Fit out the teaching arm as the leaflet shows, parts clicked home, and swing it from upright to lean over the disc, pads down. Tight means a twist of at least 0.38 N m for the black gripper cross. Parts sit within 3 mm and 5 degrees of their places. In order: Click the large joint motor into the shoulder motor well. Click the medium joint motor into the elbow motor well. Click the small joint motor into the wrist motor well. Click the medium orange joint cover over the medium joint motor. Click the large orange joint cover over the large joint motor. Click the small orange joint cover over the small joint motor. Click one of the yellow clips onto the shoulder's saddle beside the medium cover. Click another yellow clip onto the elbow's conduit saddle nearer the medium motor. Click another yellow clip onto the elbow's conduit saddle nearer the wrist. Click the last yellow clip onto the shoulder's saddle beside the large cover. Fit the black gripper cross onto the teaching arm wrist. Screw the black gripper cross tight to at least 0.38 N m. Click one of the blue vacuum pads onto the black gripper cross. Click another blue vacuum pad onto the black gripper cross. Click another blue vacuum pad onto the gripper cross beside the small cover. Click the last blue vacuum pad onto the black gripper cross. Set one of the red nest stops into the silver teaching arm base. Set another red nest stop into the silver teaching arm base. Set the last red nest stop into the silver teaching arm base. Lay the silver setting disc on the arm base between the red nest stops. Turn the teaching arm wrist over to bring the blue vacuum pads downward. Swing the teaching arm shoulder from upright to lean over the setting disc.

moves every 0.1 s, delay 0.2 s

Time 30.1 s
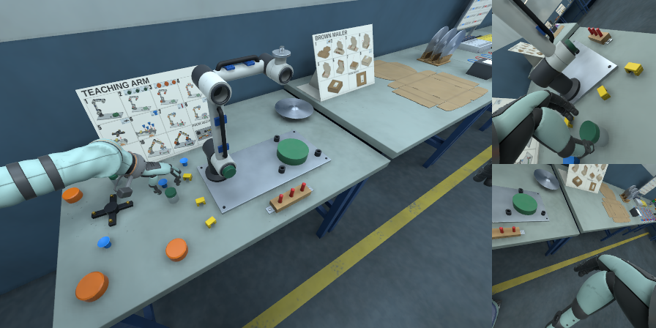C546 R587556290481594472553534578081t513490603i518589604m503590605e617502216 L440623341500600500424500435045t513490605i518432606m503432605e381559270 E500536

L500509499t500494500i500505500m500505500
L500504499
L500501499t500494500i500505500m500505500
L500499499t500495500i500506500m500505500
Lt500496500i500506500m500505500
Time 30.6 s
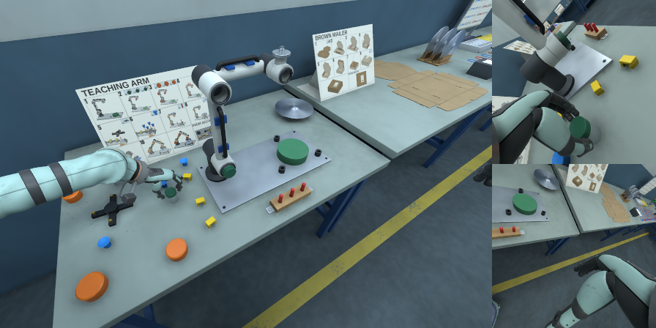C546 R587556290481594472553534578081t513490603i518589604m503590605e617502216 L440629341500600500423500436038t513486605i518436606m503435605e382562271 E500536

Lt500496500i500506500m500505500
Lt500501500i500501500m500505500
Lt500492498i500505498m500502499
Lt501484496i499510497m500503498
Lt502477493i499513496m500505497
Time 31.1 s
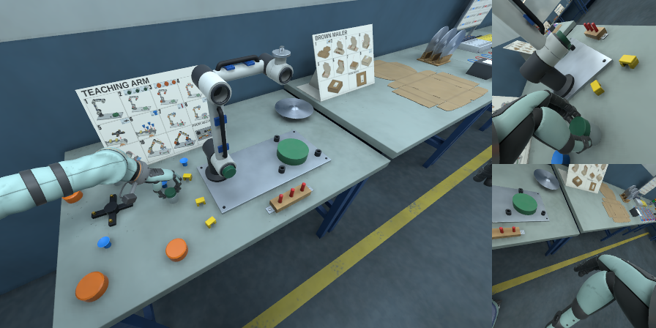C546 R587556290481594472553534578081t513490603i518589604m503590605e616502216 L440629341500600500423500436030t513484605i518441606m503441606e382563271 E500536

Lt502479494m500506498
Li500514496m500507498
hold
L500497499
hold
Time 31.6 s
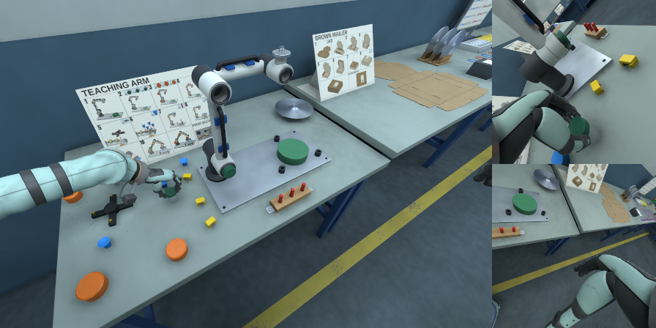C546 R587556290481594472553534578081t513490603i518589604m503590605e617502216 L440629341500600500423500436027t513481604i518442605m503441605e382563271 E500536

Lt501483496i499512497m501506498
Lt501486497i499510498m501505499
hold
L501496499
L503486499502500502500
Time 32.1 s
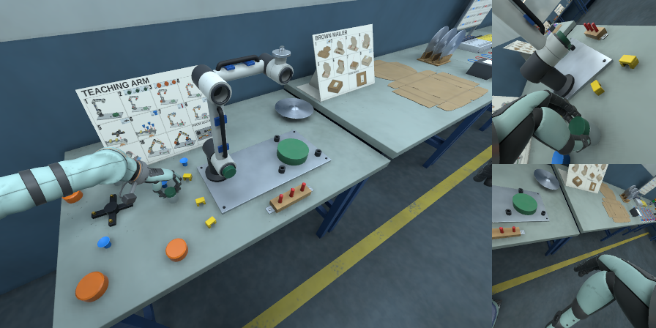C546 R587556290481594472553534578081t513490603i518589604m503590605e617502216 L440629341500600500423500436027t512481604i519442605m504441605e382562271 E500536

L506476498504501503500
L517470496507503506500
L527468495510504510500t502483496i499511497m500505498
L531470494512505512500t502481495i499512497m500506498
L531474493512506512500t503479494i499513496m500507498
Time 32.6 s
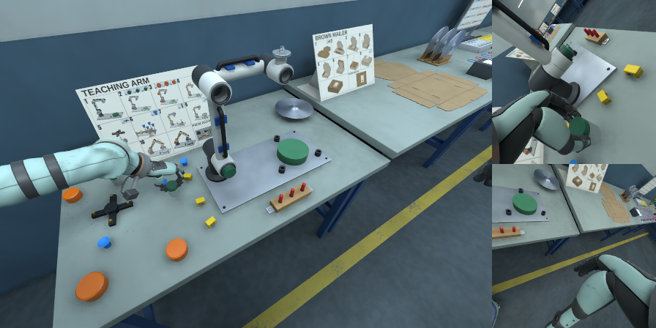C546 R587556290481594472553534578081t513490603i518589604m503590605e617502216 L444620341494600506422500438027t512482604i519442606m504441605e382558271 E500536

L531476492512506511500
L530478492513505511500
L529480491513505511500
L528480491513505512500
L527480491513505512500
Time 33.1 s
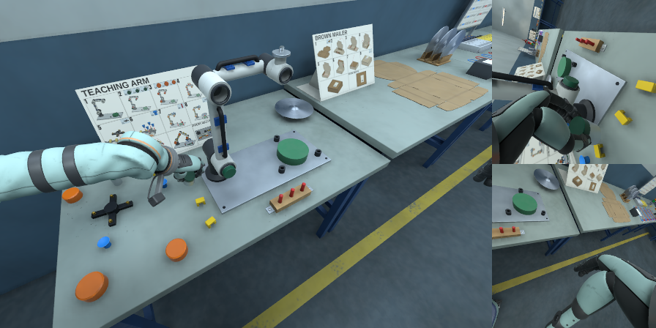C546 R587556290481594472553534578081t513490603i518589604m503590605e616502216 L462605338473590534416495446027t514481604i519442605m503441605e388554279 E500536

L526480491512505511500
L525480491512505512500
L524479491513505512500
L522477492513506511500
L520476492512506512500
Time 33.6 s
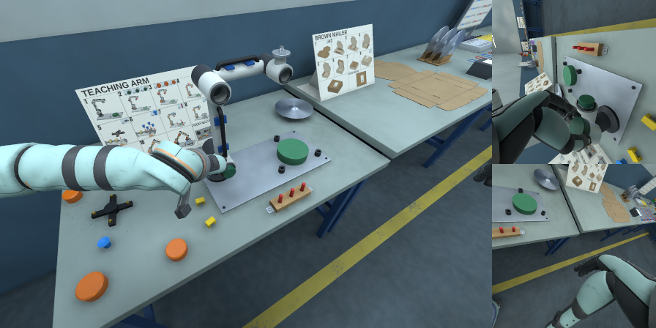C546 R587556290481594472553534578081t513490603i518589604m503590605e616502216 L476594335458571557413487452027t514481604i519442605m503441605e400552289 E500536

L519475493512505512500
L517473494513505512500t500480494
L515471495513505512500
L513469496513505511500e520481506
L512468498513505511500
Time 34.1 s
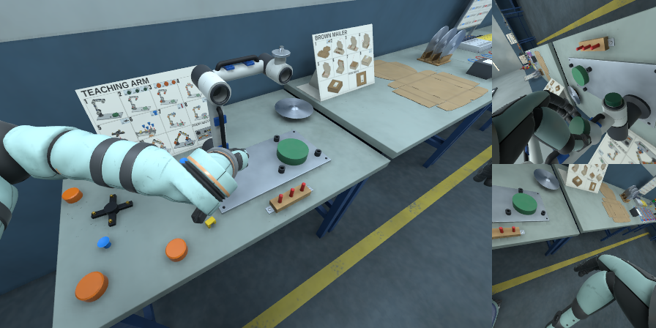C546 R587556290481594472553534578081t513490603i518589604m503590605e616502216 L487580332452544576412478457027t514481604i519442605m503441605e414546297 E500536

L510466499513505512500
L508463501513505512500
L506463504512505511500
L502468508510504509500
L498476509508503507500
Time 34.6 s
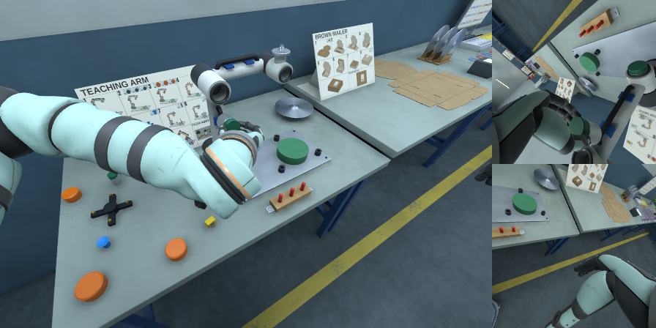C546 R587556289481594472553534578081t513490603i518589604m503590605e616502216 L493560333454513588414469459027t513481604i519442605m503441606e423535298 E500536

L497486506
hold
L499498499501500500500
hold
L499499499501500500500
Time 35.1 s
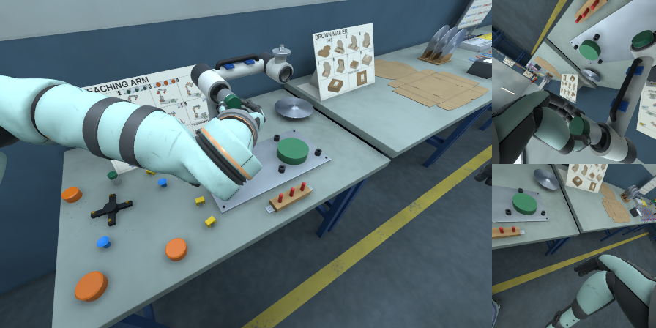C546 R587556289481594472553534578081t513490603i518589604m503590605e616502216 L493551336456501590416465459027t513481604i519442605m503441606e422530297 E500536

L496499502503499501500
L493500505504497502500
L492500507
L493499509501499500500
L492499511e493497497
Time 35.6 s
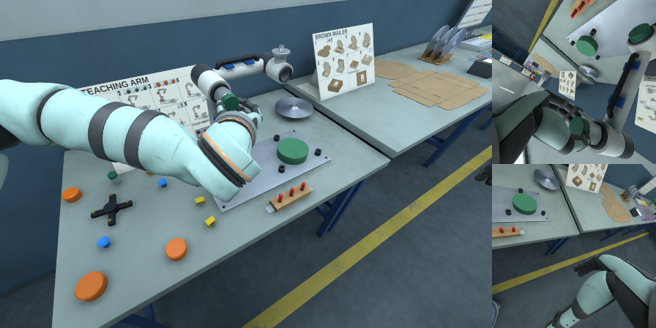C546 R587556289481594472553534578081t513490603i518589604m503590605e616502216 L492552338454496589417465456027t513481604i519442605m503441606e422531297 E500536

L492498510e492497497
L495498506
hold
hold
L499498498
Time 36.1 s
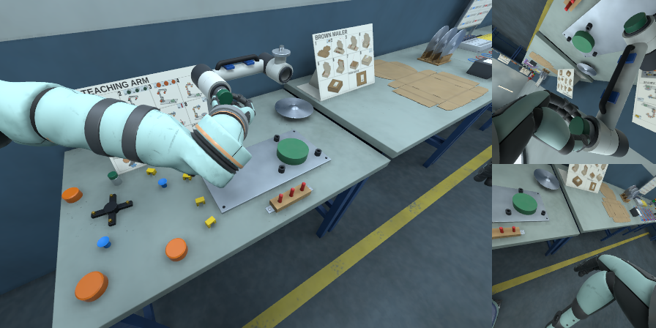C546 R587556290481594472553534578081t513490603i518589604m503590605e616502216 L489552344453496588418465455027t513481604i519442605m503441606e419530296 E500536

hold
Lm501508497
L498499498
hold
hold
L498499499t501485496i498510497m500506498
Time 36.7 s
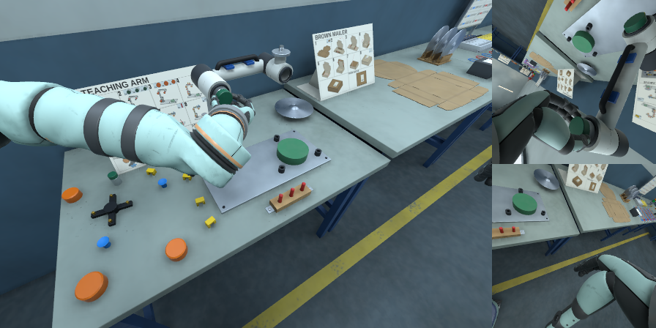C546 R587556290481594472553534578081t513490603i518589604m503590605e616502216 L489552343454496588418466455027t513481604i519442605m504441605e419530296 E500536

L498499500t500495499i499504499m500502499
Lt500501500i500499500m500499500
L498498499t500501500i501499500m500499500
Lt500501500i501498500m500498500
L499498497t500502500i500498500m500498500
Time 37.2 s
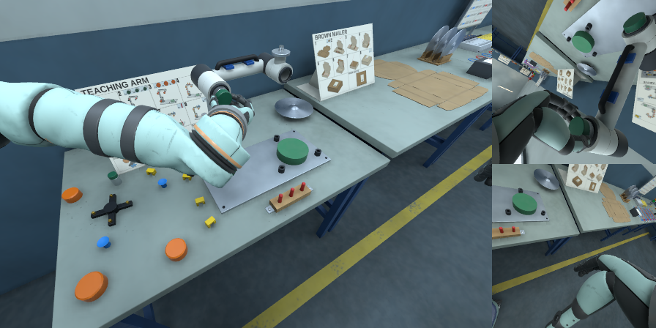C546 R587556290481594472553534578081t513490603i518589604m503590605e616502216 L488552344454496588418465455029t513482604i518441605m504440605e419531296 E500536

L505498490499498499500t500505500i500494500m500495500
L510497484498496499500t500497500i499503500m500503500
L507497488t500490500i499511500m500510500
L502498496500499499500t500487500i499513500m500513500
Lt500496499i500503499m500502499
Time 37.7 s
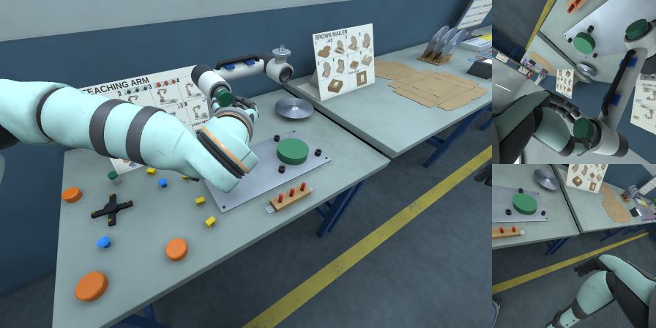C546 R587556290481594472553534578081t513490603i518589604m503590605e616502216 L491552340451498587419465453036t513485604i519437606m504437606e423530297 E500536

Lt501490498i500506498m500503499
Lt500498500i500502500m500503500
hold
Lt500499500i500501500m500501500
L498498499t501490497i500507497m500504498
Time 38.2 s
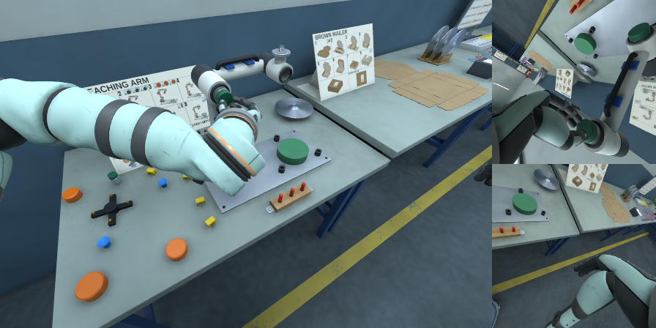C546 R587556290481594472553534578081t513490603i518589604m503590605e616502216 L491552339450499587419466453010t513471603i518449605m504447605e423531298 E500536

L496498503t500500501i500499500m500501500
L494499507i500498501
L494499508m500498501
L494499508t500502500m500499500
L493499508
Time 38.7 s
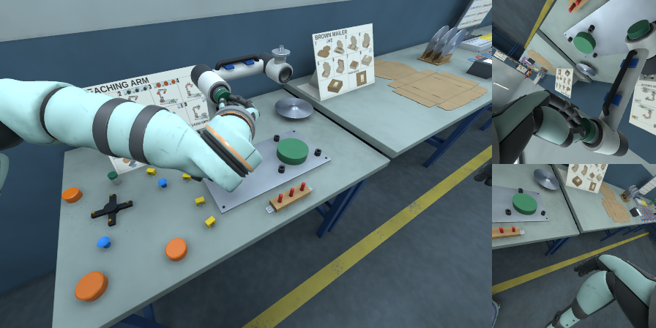C546 R587556290481594472553534578081t513490603i518589604m503590605e616502216 L490552341450499587419466453007t513470604i518450605m504450605e422531297 E500536

L491499511
L491499511
hold
hold
L498499500
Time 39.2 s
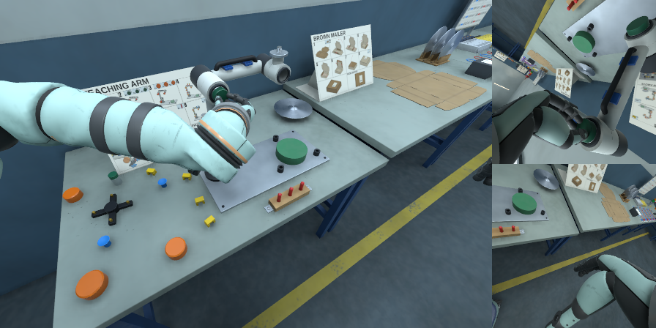C546 R586556290481594472553534578081t513490603i518589604m503590605e615502218 L488552345451499587419466453010t513472604i518450605m504449605e419532299 E500536

L503500490t500504500i500496500m500496500
L505503481499499499500t500510500i500490500m500491500e512498503
L503505477497498497500t500514500i500486500m500486500
L492513481495496494500
L478523490493494492500
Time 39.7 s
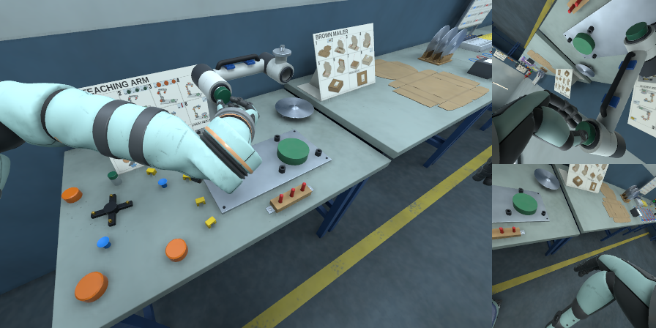C546 R587556290481594472553534577081t513490603i518589604m503590605e617502216 L490553339450500586419466453017t513476604i518446605m504446605e423531297 E500536

L467528499491493490500
L462530505490493488500
L462528508490492487500
L463525508490492487500
L465522509490492487500
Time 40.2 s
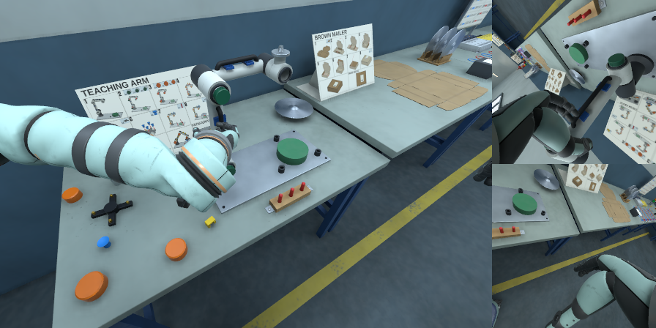C546 R587556290481594472553534578081t513490603i518589604m503590605e616502216 L478567336443521579419473449039t513486604i518435605m504435605e412538295 E500536

L466521510490492487500
L466521510490492487500e473504481
L465520511490492487500
L465519511490492487500
L465518511491492486500
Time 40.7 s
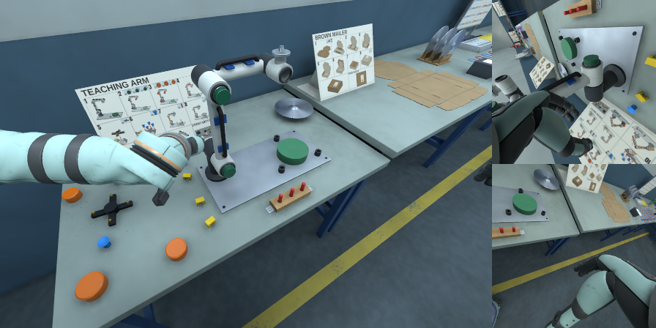C546 R587556290481594472553534578081t513490603i518589604m503590605e616502216 L458581341441550563422482440039t513487604i518435605m504435605e395543286 E500536

L465518512491492486500
L464518512491493486500
L464517511491493486500
L463518511491492486500
L462518511492492486500
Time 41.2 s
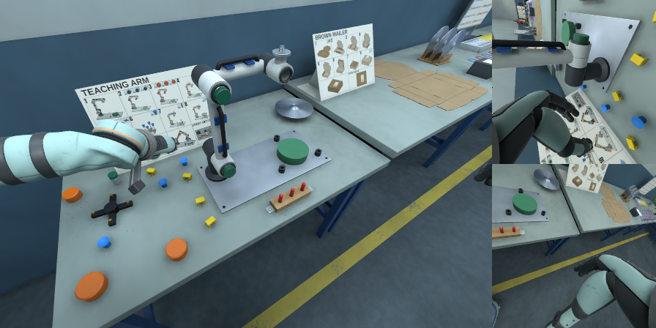C546 R587556290481594472553534578081t513490603i518589604m503590605e616502216 L439594347449575543428491431039t513487604i518435605m504435605e383545274 E500536

L462517511492493486500
L461517511492493486500
L459518510492493486500
L457519510492493486500
L455519509492493486500
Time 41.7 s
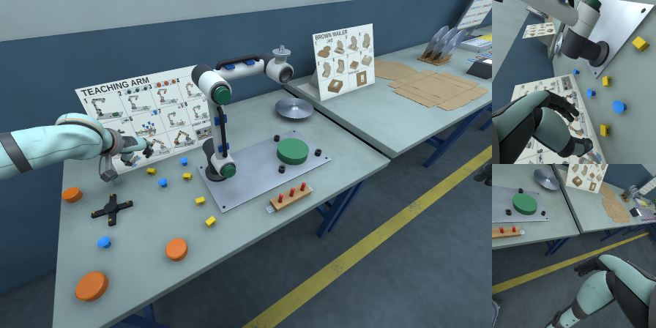C546 R587556290481594472553534578081t513490603i518589604m503590605e616502216 L421604353465590524436496423039t513487604i518435605m504435605e378547267 E500536

L454520508493493486500
L455521506494494487500
L461519503495496489500
L471516501496497492500
L485509500498498496500
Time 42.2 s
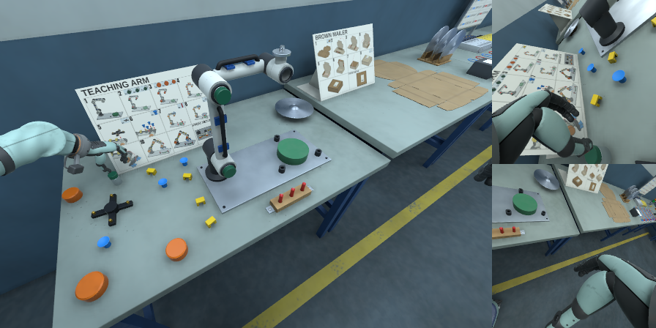C546 R587556290481594472553534578081t513490603i518589604m503590605e617502216 L394617358492600505447500415039t513487604i518435605m504435605e378555266 E500536

hold
hold
hold
L500498499
hold
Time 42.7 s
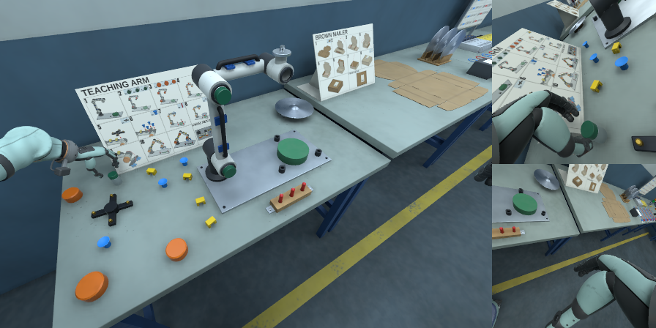C546 R587556290481594472553534578081t513490603i518589604m503590605e617502216 L386622358500600501450501414039t513487604i518435605m504435605e380560268 E500536

L501502499
L503508499499499501500
L503511500
L501511499
L501508499t500495500i500505500m500505500
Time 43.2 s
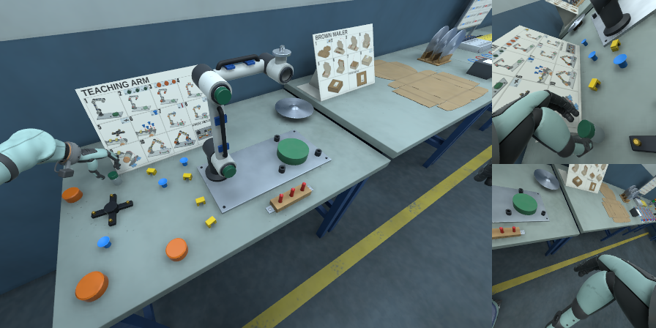C546 R587556290481594472553534578081t513490603i518589604m503590605e617502216 L387625358499600501450500413039t513487604i518435605m504435605e380561269 E500536

L500503499500500500500
L500500499t500495500i500505500m500505500
Lt500496500i500505500m500505500
Lt500497500i500505500m500505500
Lt500497500i500505500m500505500
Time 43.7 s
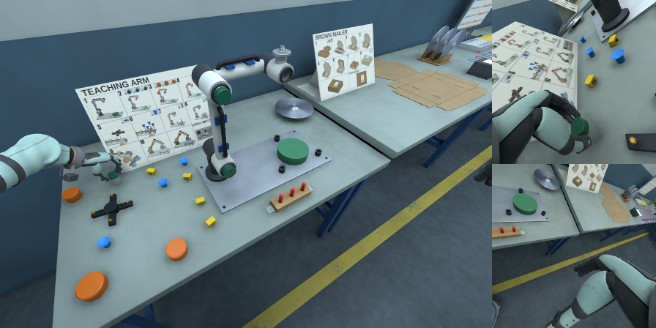C546 R587556290481594472553534578081t513490603i518589604m503590605e617502216 L387629358499600500450500413029t513482604i518440605m504440605e381564270 E500536

Lt500499500i499500500m500505500
Lt500501500i500499500m500503500
Lt500493499i500506499m500501499
Lt501486496i500510497m500503498
Lt501490498i500507499m500502499
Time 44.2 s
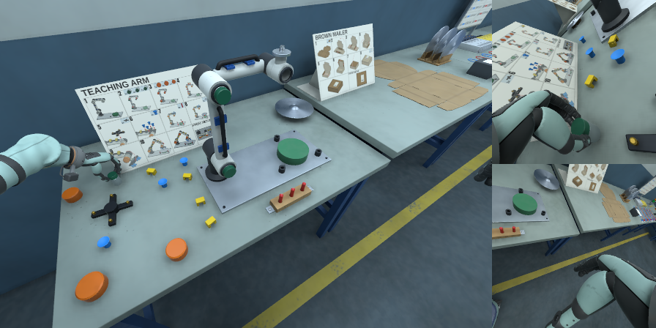C546 R587556290481594472553534578081t513490603i518589604m503590605e617502216 L387628358499600500450500413025t513481604i518442606m504445606e381564270 E500536

Lt501489498i500507498m500503499
Lt501488497i499508498
L502498499t501487496i499510497m500504498e502497503
Lt501485496i499511497m500506498
hold
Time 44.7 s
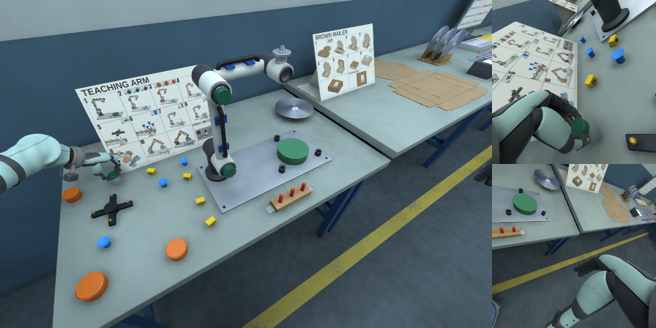C546 R587556290481594472553534578081t513490603i518589604m503590605e617502216 L387629358499600500450500413022t513479604i518444605m503445605e381564270 E500536

Lt502484496i500512497
hold
L501496499t502483495i499512496
L502486498500502500500
L506476497501504501500t502482495
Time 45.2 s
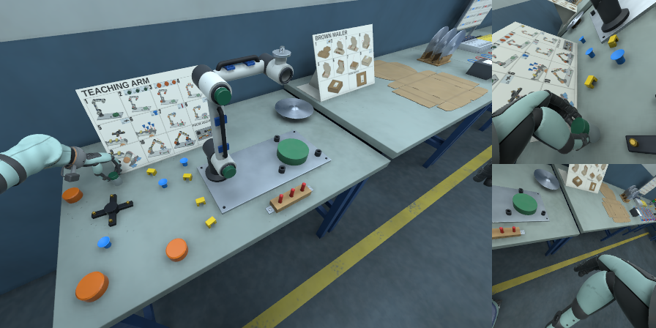C546 R587556290481594472553534578081t513490603i518589604m503590605e617502216 L387629359499600500450500413021t513479604i518445606m503446605e382563270 E500536

L519472494502507503500i500513496
L533473490502511504500t502480494i500514496m501506498
L542477487503514504500
L547481486504515504500i499514495
L549485484505516504500
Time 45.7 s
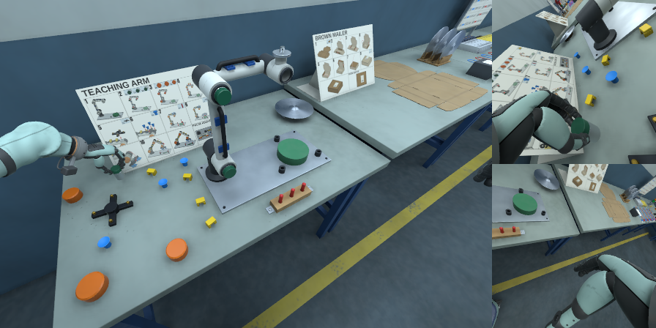C546 R587556290481594472553534578081t513490603i518589604m503590605e617502216 L398617356494600504439499421021t513479604i519445606m503446605e378556267 E500536

L550487483506516504500e500490501
L550487483507515503500
L550488483507514503500
L550489483508514503500
L550489483510514503500
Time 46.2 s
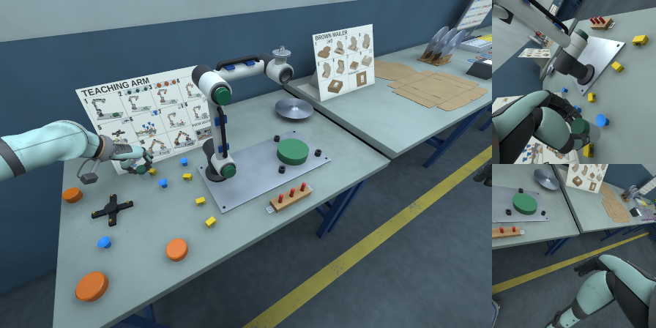C546 R587556290481594472553534578081t513490603i518589604m503590605e617502216 L424610348489598518419501442021t512479604i519445605m504446605e377550265 E500536

L550488483510512502500
L549488483511511502500t503479494
L549487483512510502500
L548486484513509502500
L548485485514508503500
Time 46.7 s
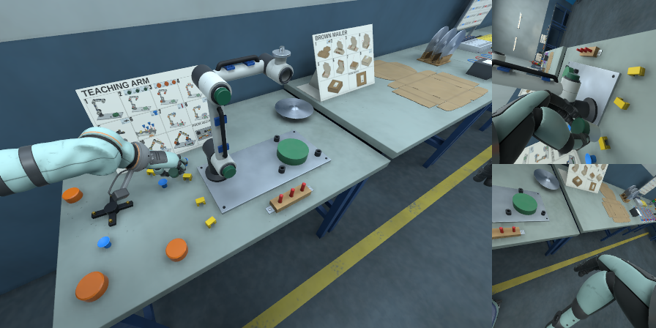C546 R587556290481594472553534578081t513490603i518589604m503590605e616502216 L452604340489591540407505463021t512479604i519445605m504446605e379550269 E500536

L548483486515506503500
L547480488515504503500
L546478491515503503500
L546476494516502503500
L544473497517501504500
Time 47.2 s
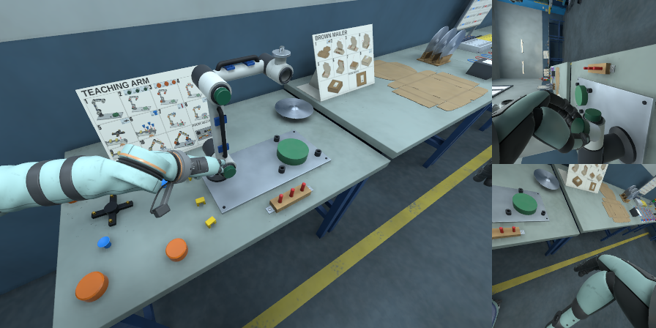C546 R587556290481594472553534578081t513490603i518589604m503590605e616502216 L479594334490576564403507476021t513479604i519445605m504446605e389558280 E500536

L543471501517500505500
L541470504517498505500
L540470506517497505500e548494521
L538470509517496506500
L536470513516495506500t504479493
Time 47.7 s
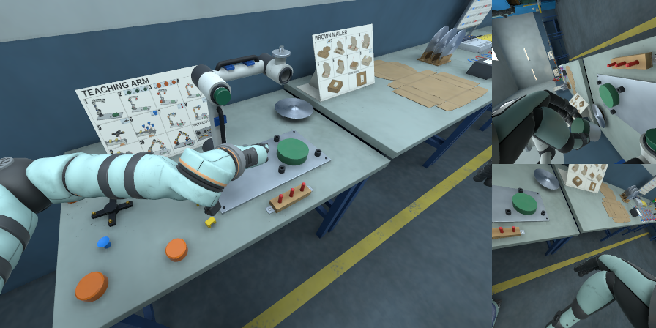C546 R587556290481594472553534578081t513490603i518589604m503590605e616502216 L503579336484551584403506477021t513479604i519445605m504446605e412562294 E500536

L535470515516495507500
L534471518516494508500
L533471521515493508500
L530473526514493507500e543479500
L525475529513494507500
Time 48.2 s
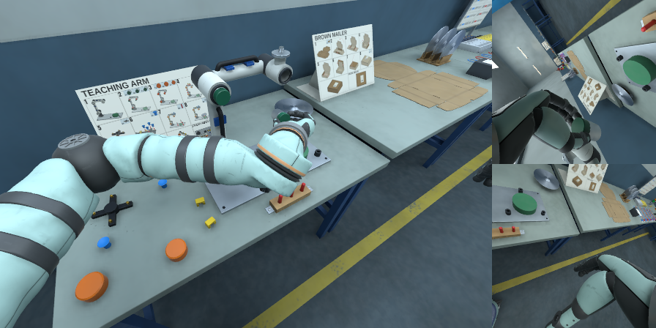C546 R587556290481594472553534578081t513490603i518589604m503590605e616502216 L523562345469521593405501468021t514478604i519445605m504446605e439556301 E500536

L513481530511494507500
L501488527508495506500
L497494517504498503500
hold
hold
